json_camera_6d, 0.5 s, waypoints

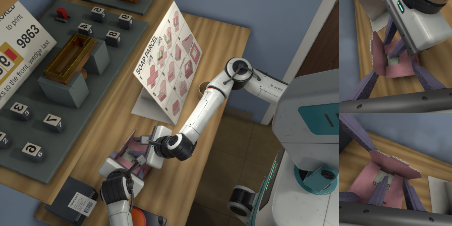R -123 120 1025, -60 9 79, 29 -90 32, 41. L -143 172 964, -4 -7 100, 80 59 8, 93. Base. Camera 980, -1 -55 -84
{"right": {"position": [-0.123, 0.120, 1.025], "rotation": [-0.745, -0.420, -0.517, 0.289, -0.903, 0.317], "gripper": 0.041}, "left": {"position": [-0.143, 0.172, 0.964], "rotation": [0.593, -0.804, -0.036, 0.804, 0.590, 0.076], "gripper": 0.093}, "base": [0.000, 0.000, 0.000]}

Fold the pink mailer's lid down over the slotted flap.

{"right": {"position": [-0.113, 0.106, 1.035], "rotation": [-0.747, -0.418, -0.517, 0.285, -0.904, 0.320], "gripper": 0.041}, "left": {"position": [-0.144, 0.177, 0.972], "rotation": [0.599, -0.800, -0.027, 0.799, 0.595, 0.088], "gripper": 0.094}, "base": [0.000, 0.000, 0.000]}
